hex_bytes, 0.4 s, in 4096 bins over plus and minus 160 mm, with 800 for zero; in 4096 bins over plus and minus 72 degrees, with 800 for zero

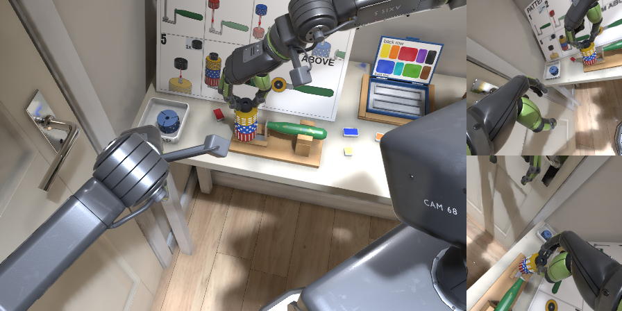R 5 638 518, 1 100 1, -100 1 5, 18, tips 16 30 123, 24 63 124, 6 64 124, -10 40 64, -21 39 57. L -139 592 335, 0 100 0, 28 0 -96, 60, tips 15 -9 125, 24 -84 125, 6 -84 126, -10 -40 66, -21 -39 60. Base. Camera 1567, -3 85 53, 100 3 0

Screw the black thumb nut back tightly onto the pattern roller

8008027F78007FEACCF7E7F07C782F7FC81980F8088058158027FF7C880780E7E28008027FF800800800608800800800800800800800800800800800800800800800800800800
